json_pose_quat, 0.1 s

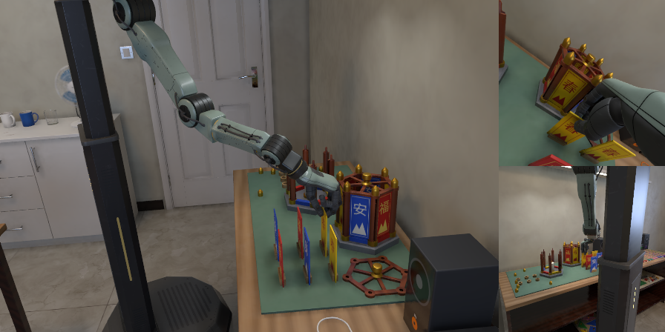R 458 -583 151, 7 -3 -100, 92 -39 8, 0, tips 19 46 148, 30 63 150, 8 63 150, -13 49 76. Base. Camera -174 -1520 774, 36 85 -38, 91 -41 -7
{"arm": {"position": [0.458, -0.583, 0.151], "rotation": [0.032, 0.835, 0.550, 0.020], "gripper": 0.000, "thumb": [0.019, 0.046, 0.148], "index": [0.030, 0.063, 0.150], "middle": [0.008, 0.063, 0.150], "ring": [-0.013, 0.049, 0.076]}, "base": [0.000, 0.000, 0.000]}

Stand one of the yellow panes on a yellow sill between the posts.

{"arm": {"position": [0.457, -0.583, 0.157], "thumb": [0.022, 0.069, 0.139], "index": [0.028, 0.051, 0.145], "middle": [0.007, 0.051, 0.144], "ring": [-0.013, 0.049, 0.074]}}
